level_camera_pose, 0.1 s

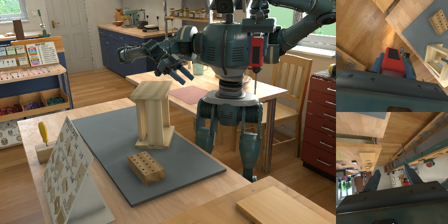R 60 351 1245, 69 57 -44, 52 2 85, 66. L 317 233 1143, -1 100 -2, -88 0 47, 42. Base. Camera 737, -2 37 93, 100 5 0
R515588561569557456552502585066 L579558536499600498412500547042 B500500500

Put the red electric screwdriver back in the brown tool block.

R516588562570557458551501586066 L579558536499600498412500547032
